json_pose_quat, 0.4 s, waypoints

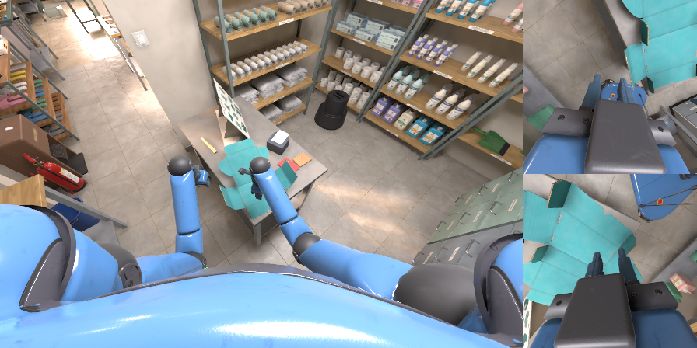R 468 34 182, 0 -1 -100, -97 25 -1, 30. L 473 295 239, 26 0 -97, 1 -100 1, 32. Base. Camera 97 10 929, 54 3 -84, 6 -100 0
{"right": {"position": [0.468, 0.034, 0.182], "rotation": [0.000, 0.611, -0.792, 0.004], "gripper": 0.030}, "left": {"position": [0.473, 0.295, 0.239], "rotation": [0.003, 0.992, 0.008, 0.129], "gripper": 0.032}, "base": [0.000, 0.000, 0.000]}

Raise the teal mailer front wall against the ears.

{"right": {"position": [0.469, 0.031, 0.181], "rotation": [0.000, 0.611, -0.792, 0.002]}, "left": {"position": [0.475, 0.291, 0.239], "rotation": [0.000, 0.992, 0.007, 0.128]}, "base": [0.050, -0.092, 0.212]}
